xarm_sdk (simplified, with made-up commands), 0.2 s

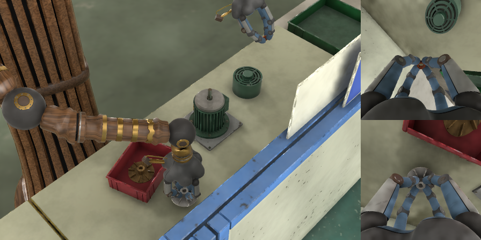R 607 299 57, 1 1 -100, -25 97 0, 20, tips 0 -19 178, 19 0 178, 1 20 178, -20 0 178. L 242 781 241, 52 30 -80, -64 -48 -60, 16, tips 0 18 178, 16 0 178, 0 -18 179, -19 0 178. Camera 1394 -24 1356, -61 25 -75, 40 91 -3
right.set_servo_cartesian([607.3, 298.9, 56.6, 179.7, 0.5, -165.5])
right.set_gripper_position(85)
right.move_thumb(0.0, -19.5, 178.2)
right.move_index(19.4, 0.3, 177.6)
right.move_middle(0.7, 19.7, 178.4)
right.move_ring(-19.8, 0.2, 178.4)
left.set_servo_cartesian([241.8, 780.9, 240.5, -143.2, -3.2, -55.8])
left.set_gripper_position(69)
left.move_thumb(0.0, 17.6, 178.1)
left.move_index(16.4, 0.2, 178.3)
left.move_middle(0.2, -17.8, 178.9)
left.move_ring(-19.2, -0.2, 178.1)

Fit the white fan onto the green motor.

right.set_servo_cartesian([601.6, 303.7, 98.5, 178.5, 2.2, -160.0])
right.set_gripper_position(20)
right.move_thumb(0.0, -0.5, 167.2)
right.move_index(-6.6, -0.5, 161.6)
right.move_middle(-0.3, -9.3, 160.4)
right.move_ring(9.1, 0.1, 160.4)
left.set_servo_cartesian([241.7, 780.6, 241.1, -143.2, -3.2, -55.8])
left.set_gripper_position(5)
left.move_thumb(-1.0, -8.3, 161.1)
left.move_index(-17.8, 0.3, 153.3)
left.move_middle(-0.2, 19.3, 151.9)
left.move_ring(17.7, -0.9, 151.1)
